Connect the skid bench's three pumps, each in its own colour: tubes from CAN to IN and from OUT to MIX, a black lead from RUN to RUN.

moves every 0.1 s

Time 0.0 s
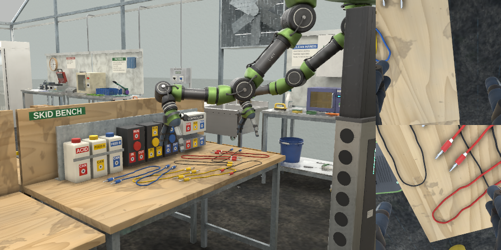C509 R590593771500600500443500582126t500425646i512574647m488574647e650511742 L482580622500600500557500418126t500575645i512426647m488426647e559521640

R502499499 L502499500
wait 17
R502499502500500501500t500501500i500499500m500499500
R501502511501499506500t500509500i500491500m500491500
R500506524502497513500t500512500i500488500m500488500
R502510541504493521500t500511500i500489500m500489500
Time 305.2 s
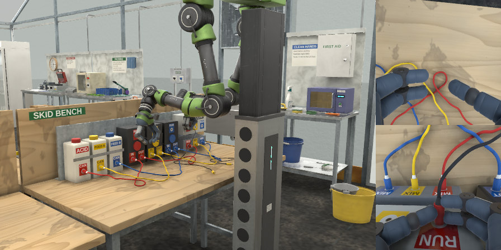C509 R505596810505600507439509421004t500490626i512511631m488512631e560538740 L455584650519597483434500425024t500521630i512480630m488480630e529538628

R497499503
R502499499
R502499498
R502499498
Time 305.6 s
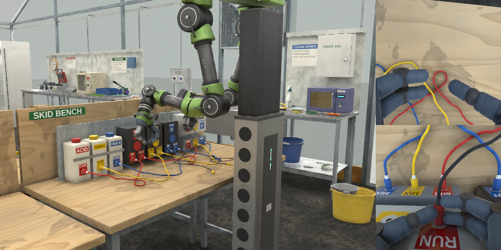C509 R505596809504600508439509421004t500490626i512511631m488512631e561538739 L454585651519597483434500425024t500521630i512480630m488480630e529538628

hold
hold
hold
Rt500507496i500493495m500492495
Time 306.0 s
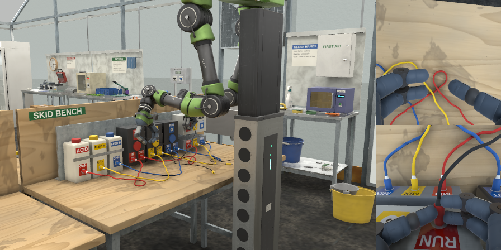C509 R505596809504600508439508421004t500490626i512511631m488512631e561538739 L454584651519597483434500425024t500521630i512480630m488480630e529538628

Rt500497500i500502498m500501498
Rt500490503i500508500m500507500
Rt500488503i500509500m500508500
Rt500489503i500508501m500508501
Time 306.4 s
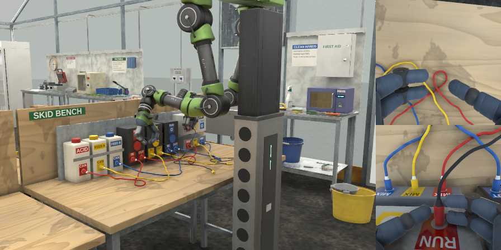C509 R506596809504600507439508421020t500481629i512518630m488518630e561538739 L454585651519597483434500425024t500521630i512480630m488480630e529538628

Rt500495501m500504500
Rt500499500i500501500m500501500
Rt500501500
hold
R502498499
R508491494501500501500
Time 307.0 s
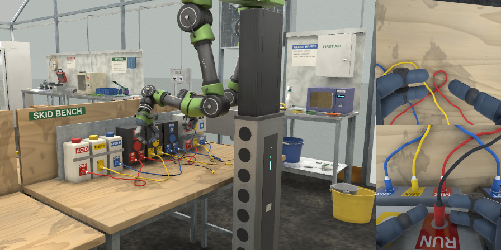C509 R506595809504600508439508421025t500479630i512520631m488520631e561538739 L454585651519597483434500425024t500521630i512480630m488480630e529538628

R517484488502501502500
R532479481503505503500
R547479477503511504500
R557487477502521505500
